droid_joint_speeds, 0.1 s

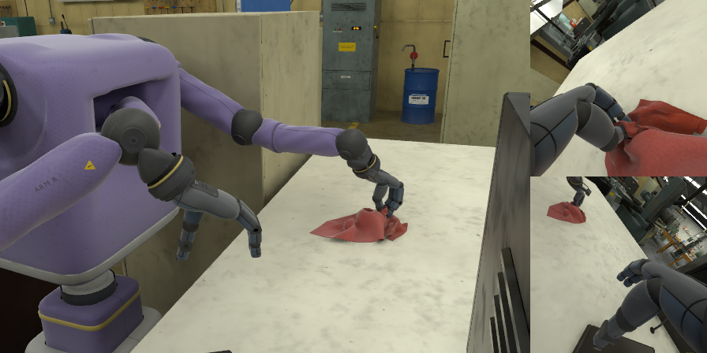R joints 48 51 -33 113 62 -79 13, 501 -260 176, 0 1 -100, 87 50 1, 83, tips 17 -11 104, 26 92 107, 7 92 107. L joints 58 12 -35 50 1 -77 65, 677 291 27, 0 0 -100, -71 -70 0, 0, tips 17 -27 104, 26 -36 104, 7 -36 104. Torso joints 390. Camera 779 -797 498, -34 88 -34, 94 35 -2

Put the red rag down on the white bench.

[0.00, 0.00, 0.00, 0.00, 0.00, 0.00, 0.00, 0.00, 0.000, 0.000, 0.000, 0.000, 0.000, 0.000, 0.000, 0.000, 0.000, 0.03, 0.00, 0.01, -0.11, 0.01, 0.08, -0.03, 1.00, 0.000, 0.000, 0.000, 0.000, 0.000, 0.000, 0.000, 0.000, 0.000, 0.000]
